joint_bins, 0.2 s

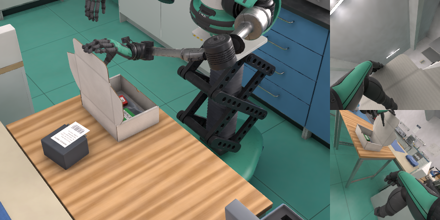R joints -17 43 59 110 90 -94 -50, 329 -498 154, 8 5 -100, 80 59 10, 80, tips 15 -1 124, 21 94 125, 4 94 125, -13 95 122, -27 95 107. L joints 98 24 -109 102 -26 -86 112, 635 -6 277, 94 -2 -34, -34 0 -94, 96, tips 15 12 123, 21 -111 122, 4 -107 125, -12 -109 121, -28 -104 102. Torso joints 209. Base. Camera 1238 1214 1144, -47 -62 -63, -80 60 0

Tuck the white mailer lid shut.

128 128 128 128 128 128 128 214 128 128 128 128 128 128 128 128 128 128 128 128 128 128 128 127 130 128 136 126 122 125 242 128 128 128 128 130 128 128 128 128 128 129 129 128 128 128 128 128 128 128
